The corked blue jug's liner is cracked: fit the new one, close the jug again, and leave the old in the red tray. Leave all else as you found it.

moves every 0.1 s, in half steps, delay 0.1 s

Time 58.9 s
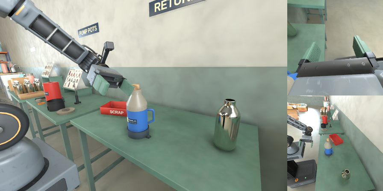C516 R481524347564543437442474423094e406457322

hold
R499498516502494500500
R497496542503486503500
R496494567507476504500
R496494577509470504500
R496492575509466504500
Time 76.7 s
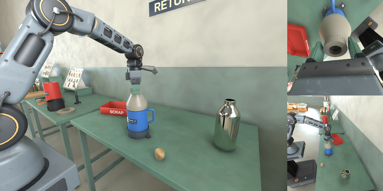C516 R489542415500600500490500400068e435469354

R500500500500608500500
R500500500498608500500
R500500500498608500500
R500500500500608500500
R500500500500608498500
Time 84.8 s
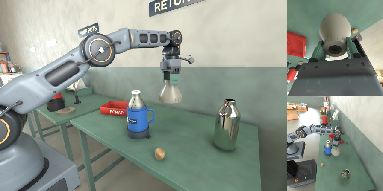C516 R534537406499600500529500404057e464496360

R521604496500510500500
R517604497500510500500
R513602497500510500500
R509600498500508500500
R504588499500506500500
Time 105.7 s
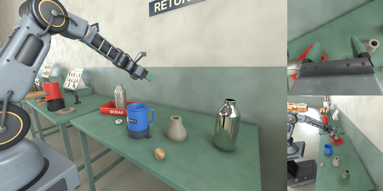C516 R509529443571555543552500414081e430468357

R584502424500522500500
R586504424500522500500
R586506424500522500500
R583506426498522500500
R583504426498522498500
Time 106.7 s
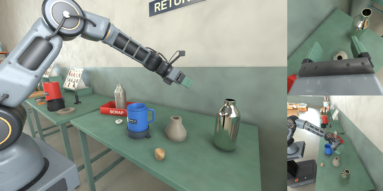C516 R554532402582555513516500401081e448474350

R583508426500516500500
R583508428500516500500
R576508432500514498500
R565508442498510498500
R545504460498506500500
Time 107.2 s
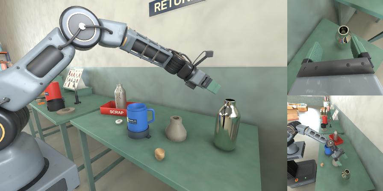C516 R575534384583555502503500400081e460483347

R527502477500504500500
R513500488
R507500495
R502498498
hold
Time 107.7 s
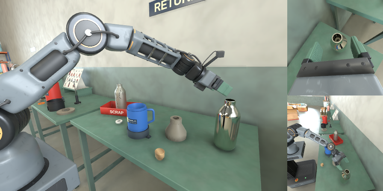C516 R579534380583555501501500400081e462485347

hold
R500500500
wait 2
R523518499500500500495
R544538495
R550552494
R544546497500500500495
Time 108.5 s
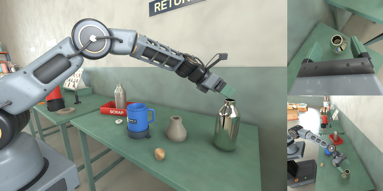C516 R585540379583555501501500400076e468493347

R530534502
R520524502500500500495
R510512500
R502504498500500500495
hold
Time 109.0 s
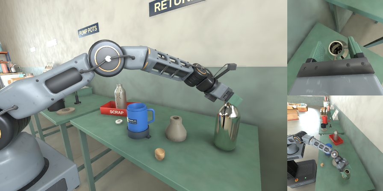C516 R591547379583555501501500400063e472501348

R500498500500500498495
hold
R500500500500500500495
hold
R500498500500500500495
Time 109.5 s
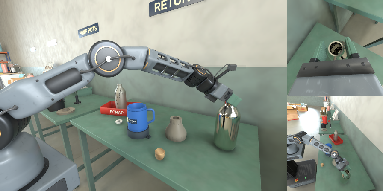C516 R591547379583555501501500400052e472501348

hold
R500500500500500500495
hold
R500500500500500500495
hold
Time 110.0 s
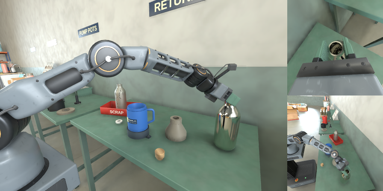C516 R591547379583555501501500400040e472501348

hold
hold
R500486500500500500495
R498468502
R491442504500498500500
R480426506500496500500
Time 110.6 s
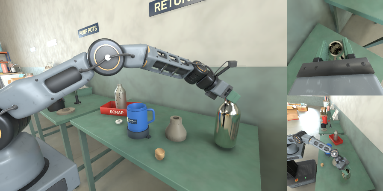C516 R590541380583555501501500400040e471498348

R462414514500494498500
R442412523500492498500
R425416527500492500500
R419426528500492500500
R411434532500490500500
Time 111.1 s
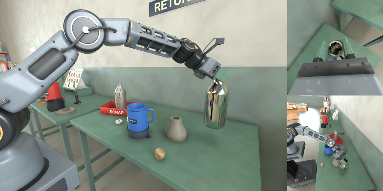C516 R575519385583555507508500400040e457480346

R409440534500490500500
R405444535500490500500
R403450535500488500500
R400454536500488500500
R400456536500488500500
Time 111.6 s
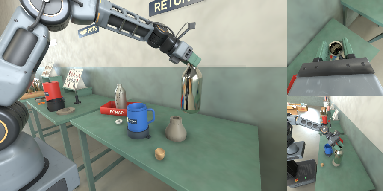C516 R549505395582555515518500402040e437466342

R400460538500490500500
R398464538500490500500
R396468539500488500500
R396472539500488500500
R396478539500490500500
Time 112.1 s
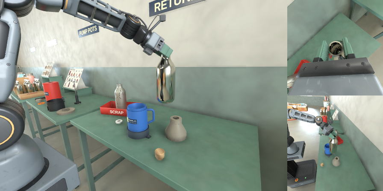C516 R522496405580555523528500404040e420459335

R394484539502490500500
R394492539502490500500
R396502537500492500500
R415522533500494500500
R437536526500496500500
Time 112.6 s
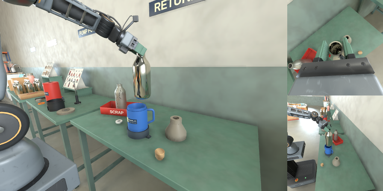C516 R495495414578555529535500406040e411457329

R467538513500496500500
R487528505
R498516502
R500510502
R500504500
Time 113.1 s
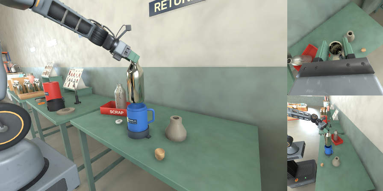C516 R491502416578555531537500407040e410457329

hold
hold
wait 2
R500512500
R498528500
R498544500
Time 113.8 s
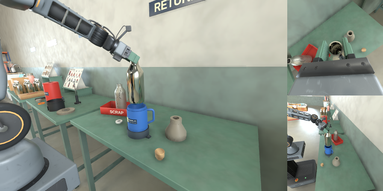C516 R491504416578555531537500407040e411457330

R498556500
R500572500
R500586500
R500594500
R498594500
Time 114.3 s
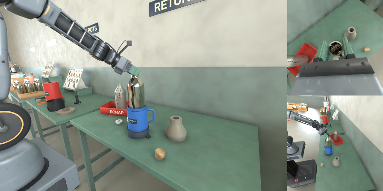C516 R491523416578555531537500407040e414458336

R498582500
R498564500
R500546500
R500534498
R500524498
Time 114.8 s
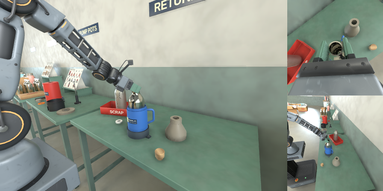C516 R491541417577555531537500407040e419461344

R498516498
R498508500
R500502500
hold
hold
R500500500
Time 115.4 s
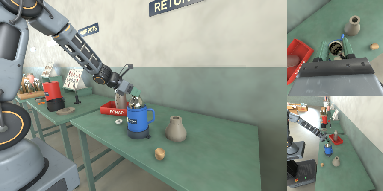C516 R491544416578555531537500407040e420461345

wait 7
R500500500500500500511
hold
hold
hold
R500500500500500500532
R496486499
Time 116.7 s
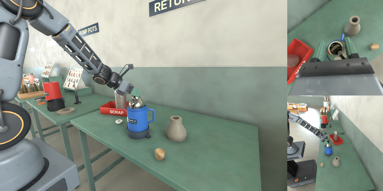C516 R491544416578555531537500407060e420461345

R491464496
R480448496500498500500
R469444500500496500500
R455458511500494500500
R439482526500492502500
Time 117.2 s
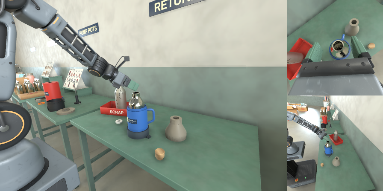C516 R484532417577555533539500408082e414458337

R431512538500490502500
R427538546498488502500
R428556550498486502500
R432564549500484500500
R437570546500484500500
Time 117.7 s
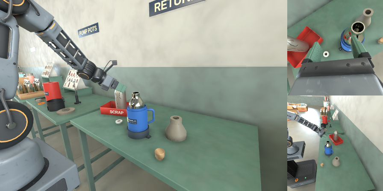C516 R465542429572556540549499413082e413460345

R442576543500484502500
R447582540500482502500
R452586535500482502500
R457590532500484502500
R463592529500486502500
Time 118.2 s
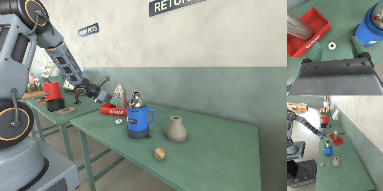C516 R451564439565557550562499421082e412468363

R473590521500488502500
R481582514500490502500
R488562508500492502500
R495540503
R500522500500498500500
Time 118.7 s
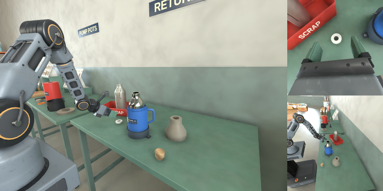C516 R447583442560558555567500426082e413478376

R500512500500498500500
hold
R500500500
R500500500
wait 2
R512510511500500500495
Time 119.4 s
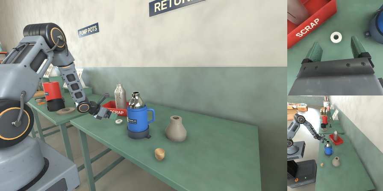C516 R447585442560558555568500427082e413479377

R524524523
R534538532
R536542534
R529538527
R521530519500500500495
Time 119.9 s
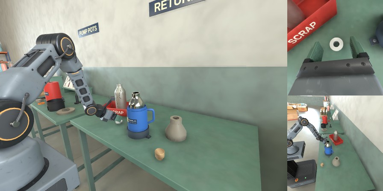C516 R454594450560559555568500427077e418489385

R512522513
R509516508500500500495
R505508505
R502502500502500500495
R500500500
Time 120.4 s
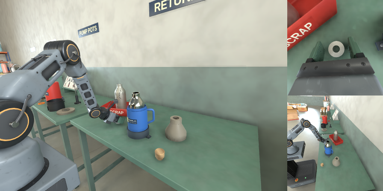C516 R456598452560558555568500427062e420492387

R500500500500500500495
hold
R500500500500500500495
hold
R500500500500500500495
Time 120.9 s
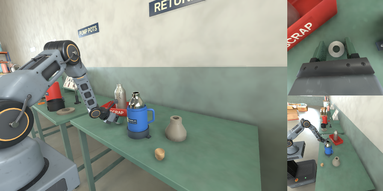C516 R456598452560558555568500427052e420492387

hold
R500498500500500500495
hold
hold
hold
R500486500500500500495
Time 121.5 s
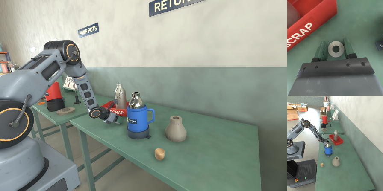C516 R456597452560558555568500427045e420492387

R500470498
R501446496500502500500
R503426495500506500500
R507406487500510500500
R512396480500514500500
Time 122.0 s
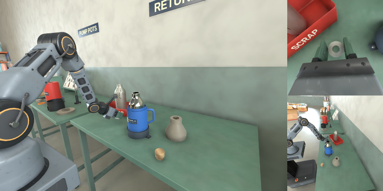C516 R457584451561558554566500425045e418481378

R519392469498516500500
R522396462498518500500
R527400450500518500500
R530406445500518500500
R534412436500518500500
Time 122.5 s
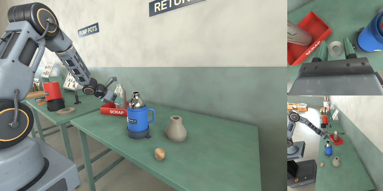C516 R462557441568558544554500416045e415466358

R537418430498518500500
R541424423498518500500
R542430419500516500500
R541442421500514500500
R537454430500512500500
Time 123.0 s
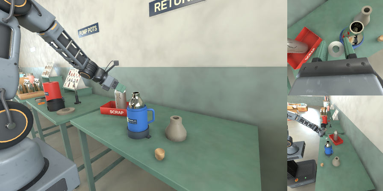C516 R472536421574558534542501409045e412458336

R529470451
R517484469498504498500
R509494486
R506496493500502500500
hold
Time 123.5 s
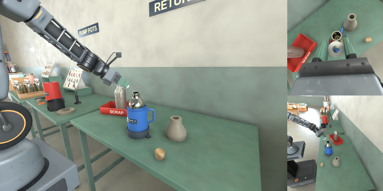C516 R477530411576558530537500407045e410457330

hold
hold
hold
hold
R519504508
R539508517
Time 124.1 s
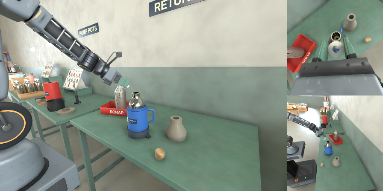C516 R479530412576558530537500407045e410457331

R549512521
R545512518
R536514514
R528518512
R515520507
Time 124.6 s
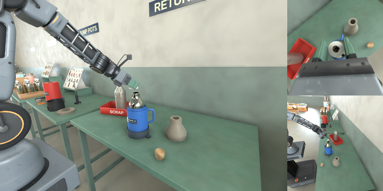C516 R490534416575558530537500407045e416459339

R505518503
R500518500
R500518500
R500516500
R500514500
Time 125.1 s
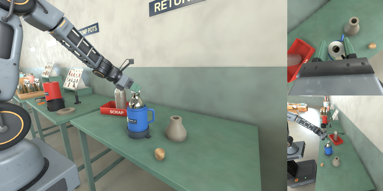C516 R491539416576558530537500407045e418460342

hold
hold
hold
R500500500500500500500
hold
hold
hold
R500500500500500500511
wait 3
